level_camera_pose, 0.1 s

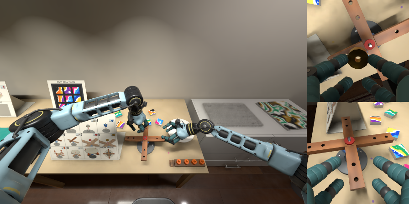R 72 539 307, -80 57 16, 19 -1 98, 43, tips 19 -30 131, 19 29 131, -19 29 130, -19 -29 131. L -82 483 311, -1 100 1, 88 2 -47, 25, tips 18 21 131, 19 -21 131, -19 -15 130, -19 14 130. Base. Head 0 43. Camera 698, 0 68 73, 100 0 0
R518635327420557516519499598043t500500500i500500500m500500500r500500500 L479621328499600501588502453025t500500500i500500500m500500500r500500500 B500500500 E500500

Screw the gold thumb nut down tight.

R518635327420557516519499598046t500499500i500502500m500502500r500498500 L484635323499600501587501451010t500495499i499508498m500501500r500499500
